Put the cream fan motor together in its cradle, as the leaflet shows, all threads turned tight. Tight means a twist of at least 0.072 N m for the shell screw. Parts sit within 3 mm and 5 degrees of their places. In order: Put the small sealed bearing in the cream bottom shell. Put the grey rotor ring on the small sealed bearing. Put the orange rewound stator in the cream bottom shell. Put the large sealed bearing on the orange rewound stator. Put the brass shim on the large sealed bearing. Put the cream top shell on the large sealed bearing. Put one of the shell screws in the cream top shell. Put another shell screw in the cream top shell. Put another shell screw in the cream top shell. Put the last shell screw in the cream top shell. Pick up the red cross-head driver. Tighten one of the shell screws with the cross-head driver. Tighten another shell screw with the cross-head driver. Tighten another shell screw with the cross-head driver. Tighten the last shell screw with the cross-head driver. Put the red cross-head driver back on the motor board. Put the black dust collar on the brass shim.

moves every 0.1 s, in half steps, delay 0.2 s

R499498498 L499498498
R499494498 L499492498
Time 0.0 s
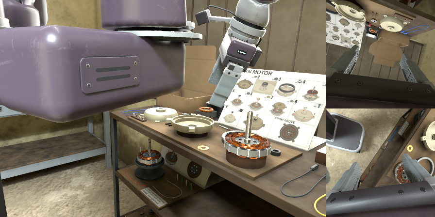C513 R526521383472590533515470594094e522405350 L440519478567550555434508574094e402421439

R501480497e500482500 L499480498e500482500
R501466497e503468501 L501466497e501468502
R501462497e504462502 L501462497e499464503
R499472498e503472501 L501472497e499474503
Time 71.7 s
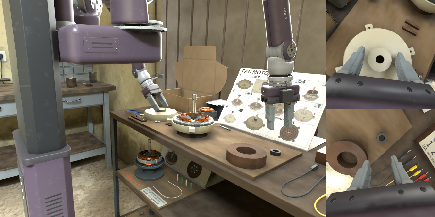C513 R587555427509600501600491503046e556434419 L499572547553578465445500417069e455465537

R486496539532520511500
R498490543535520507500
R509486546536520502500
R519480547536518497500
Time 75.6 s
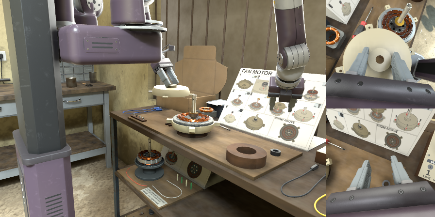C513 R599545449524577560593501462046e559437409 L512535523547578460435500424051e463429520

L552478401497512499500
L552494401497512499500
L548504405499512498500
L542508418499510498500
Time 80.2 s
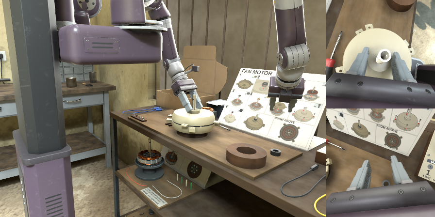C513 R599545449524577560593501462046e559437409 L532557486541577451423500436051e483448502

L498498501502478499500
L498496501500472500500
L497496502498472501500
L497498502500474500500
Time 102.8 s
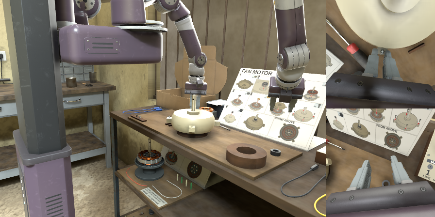C513 R599545449524577560592501462046e559437409 L536567514499600500401499516016e500450501

L483474506501504497500
L459480513499512498500
L429494522499522498500
L407504531500530500500
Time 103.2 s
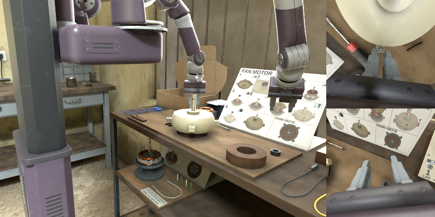C513 R599545449524577560593501462046e559437409 L535565515500600500401500516016e499447501

L390508539500536500500
L384512540500540500500
L381516539500540500500
L383516538499540503500
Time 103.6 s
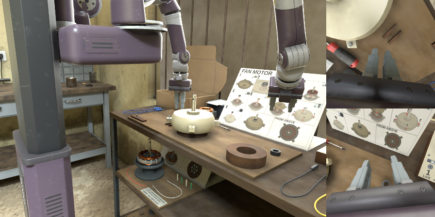C513 R599545449524577560593501462046e559437409 L516564521501600500407501537016e493441509

L382516541501538502500
Re501502502 L389516537500536500500e426512545
Re501502502 L400514532500534500500e421516532
L420510523500526500500e440512525
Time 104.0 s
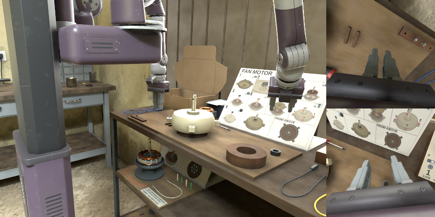C513 R599545449524577560593501462046e559437409 L495567528501600499420501560016e481441521

Re500502500 L444508515500518500500e460508519
L469504507e483504515
Le501500509
hold
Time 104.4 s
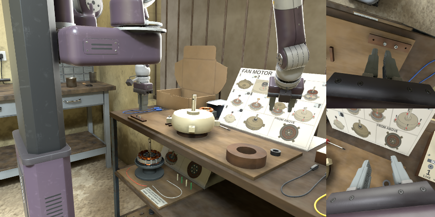C513 R598545449524577560593501462046e559437409 L475570535501600499436502577016e466444525

hold
hold
hold
hold
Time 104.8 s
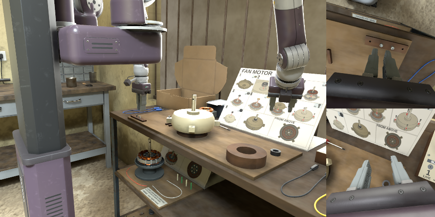C513 R599545449524577560593501462046e559437409 L474570535501600499437501577016e466444526

L498500497
hold
hold
hold
L498516501
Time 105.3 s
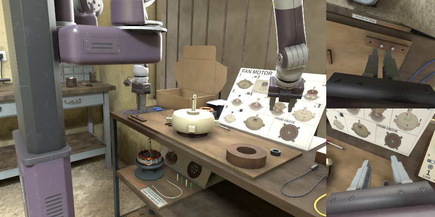C513 R599545449524577560593500462046e559437409 L474571535501600499437501577016e466444526

L498530501501502502500
L497532499
L498524501
L498518501
L497514499
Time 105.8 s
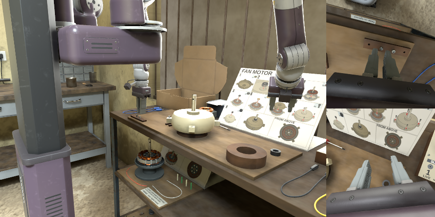C513 R599545449524577560592500462046e559437409 L473576535500600499437500578016e468448528

L499508498502500499500
hold
hold
hold
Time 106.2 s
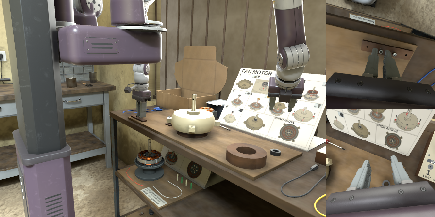C513 R599545449524577560592500462046e559437409 L474579535500600500437500578016e468452528

L497498499500500500484
hold
hold
hold
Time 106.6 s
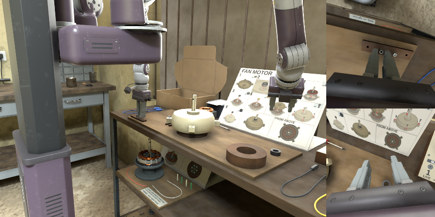C513 R599545449524577560593500462046e559437409 L474579535500600500437500578014e468452528

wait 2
L499482498
L501466497
L506462491500502500500
L520466483500506500500
L545466470500512500500
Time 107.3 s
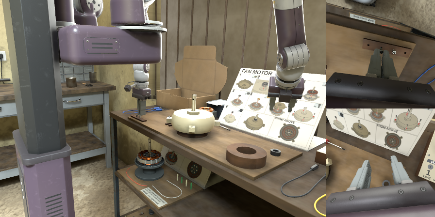C513 R599545449524577560593500462046e559437409 L474576535500600500437500578008e468448528

L566462458498518501500
L581456448497524499500
Re500502500 L591452445499526498500e573456446
Re500504500 L592452444500526500500e571456443
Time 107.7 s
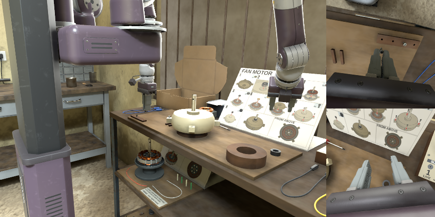C513 R599545449524577560592500462046e559437409 L483568530500600501444499583008e477441523

L594452443498526501500e553462433
L593452446498526501500
L593450446500526500500
L591452442499526498500
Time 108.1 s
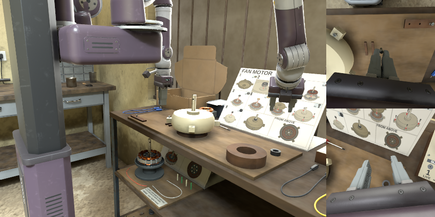C513 R599546449524577560592501462046e559437409 L502558517500600500461500592008e491431511

L591452442499526498500
L591452442499526498500
L594458443497526499500
L597476441497528499500
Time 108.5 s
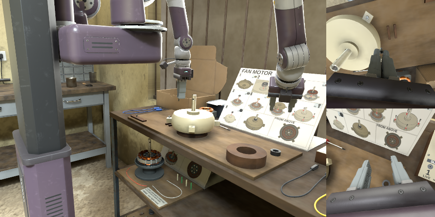C513 R599545449524577560592501462046e559437409 L522548505500600501479499598008e496426496

L596502442499528498500
L591534445499528498500
L579558452499526498500
L562566460498522497500
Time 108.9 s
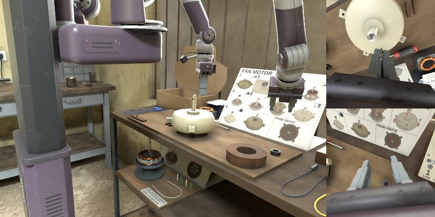C513 R599545449524577560592500462046e559437409 L543543493499600500499500600008e501430486

L545562470500518496500
L525554483
L507542496
L498524501
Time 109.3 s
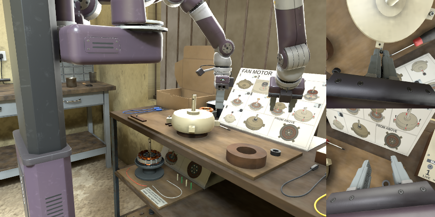C513 R599545449524577560592501462046e559437410 L557556484499600500515500599008e507449480

hold
L497500502
L498498501500502500500
hold
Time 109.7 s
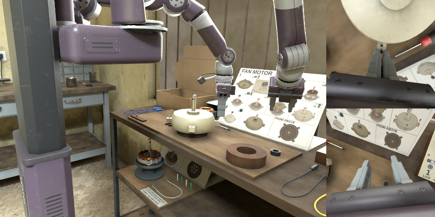C513 R599545449524577560592501462046e559437410 L558562483500600500516500599008e508455479

hold
L496498500
hold
L494502501
L491510501
L489512502
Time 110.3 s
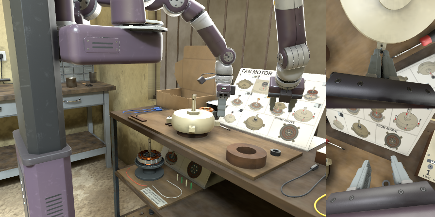C513 R599545449524577560593501462046e559437409 L558562483500600500517500599008e508456480

L494510501
L497508502
L498508501
L497508499
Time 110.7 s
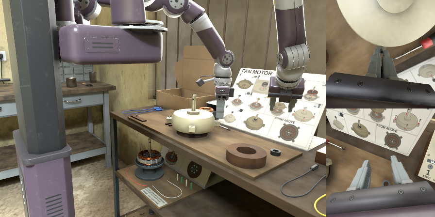C513 R599545449524577560593501462046e559437409 L557564483500600500517500599008e508457480

L496508500
L496506500
hold
hold
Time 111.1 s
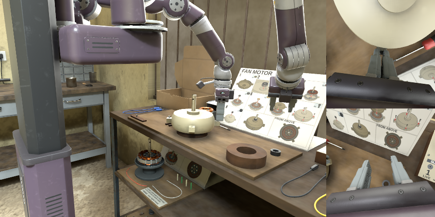C513 R599545449524577560592501462046e559437409 L557567483500600500517500599008e508459480

hold
L498498501
hold
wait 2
L498498501500500500510
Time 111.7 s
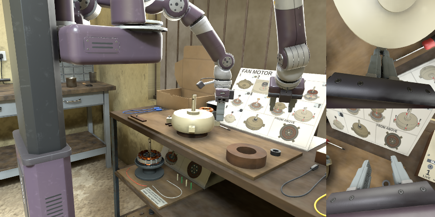C513 R599545449524577560593501462046e559437410 L557567483500600500517500599008e508459480

L498498501500500500508
hold
hold
hold
hold
